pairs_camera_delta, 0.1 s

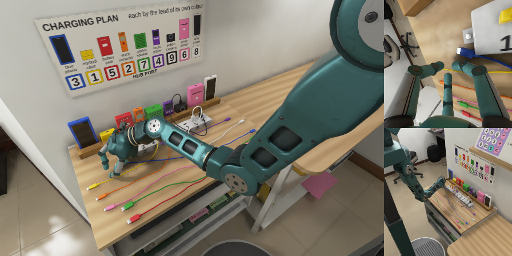R -267 137 680, -50 74 45, 85 51 11, 20, tips 0 -18 153, 16 9 152, -16 9 153. Base. Camera 592, 1 -74 -67

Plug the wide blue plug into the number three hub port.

position x=+1 y=-5 z=+0 rotation rx=+2.4 ry=-5.1 rz=-3.3 grip=+1 thumb thumb_x=+0 thumb_y=+0 thumb_z=+0 index index_x=+0 index_y=+0 index_z=+0 middle middle_x=+0 middle_y=+0 middle_z=+0 | base forward=+0 left=+0 turn_left=+0.0
